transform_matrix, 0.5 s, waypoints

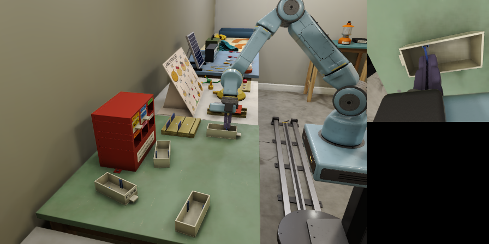R 513 84 45, 0 38 -93, 100 1 0, 1. Base. Camera 449 1073 552, 22 -87 -45, -97 -24 -1
matrix: -0.010 1.000 0.001 0.513 0.927 0.009 0.375 0.084 0.375 0.004 -0.927 0.045; gripper: 0.001
base: 0.000 0.000 0.000

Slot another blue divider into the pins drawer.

matrix: -0.011 1.000 0.004 0.513 0.930 0.009 0.368 0.084 0.368 0.007 -0.930 0.033; gripper: 0.016
